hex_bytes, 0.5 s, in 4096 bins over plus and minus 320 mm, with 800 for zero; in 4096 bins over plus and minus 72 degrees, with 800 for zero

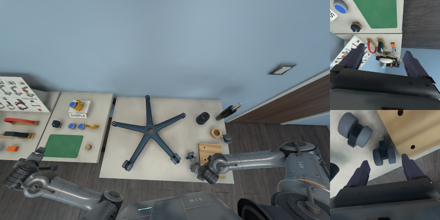R 220 838 -109, -1 100 -5, 92 -1 -39, 78. L -702 648 -28, -65 71 26, -37 0 -93, 94. Base. Head -8 69. Camera 915, 0 93 36, 100 0 0

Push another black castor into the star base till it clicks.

8027FF8C38008008002C4800800800800800800000800800800800800
